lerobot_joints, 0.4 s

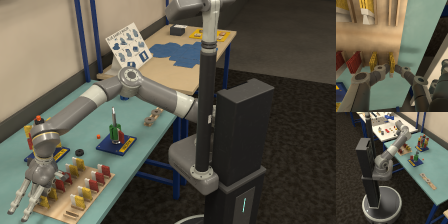R joints -42 62 68 76 -90 81 -36, 236 697 67, 11 21 -97, -56 82 11, 7, tips 0 -16 176, 30 124 157, 0 14 178, -30 121 161. Torso joints 689. Base. Camera -800 831 986, 70 -49 -51, -58 -82 -1
{"j1.pos": -41.5, "j2.pos": 61.9, "j3.pos": 67.8, "j4.pos": 76.1, "j5.pos": -90.5, "j6.pos": 81.0, "j7.pos": -35.6, "grip.pos": 4, "thumb_x.pos": 0.0, "thumb_y.pos": -16.1, "thumb_z.pos": 175.5, "index_x.pos": 30.3, "index_y.pos": 124.0, "index_z.pos": 157.4, "middle_x.pos": 0.0, "middle_y.pos": 13.8, "middle_z.pos": 177.8, "ring_x.pos": -30.3, "ring_y.pos": 120.5, "ring_z.pos": 160.7, "t1.pos": 689.4, "forward.pos": 0.0, "left.pos": 0.0, "turn_left.pos": 0.0}

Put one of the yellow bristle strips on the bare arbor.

{"j1.pos": -41.5, "j2.pos": 60.5, "j3.pos": 68.0, "j4.pos": 75.6, "j5.pos": -89.4, "j6.pos": 82.2, "j7.pos": -36.8, "grip.pos": 0, "thumb_x.pos": 0.0, "thumb_y.pos": 3.3, "thumb_z.pos": 166.3, "index_x.pos": 30.3, "index_y.pos": 111.1, "index_z.pos": 167.4, "middle_x.pos": 0.0, "middle_y.pos": -16.2, "middle_z.pos": 162.3, "ring_x.pos": -30.3, "ring_y.pos": 110.3, "ring_z.pos": 168.2, "t1.pos": 689.5, "forward.pos": 0.0, "left.pos": 0.0, "turn_left.pos": 0.0}
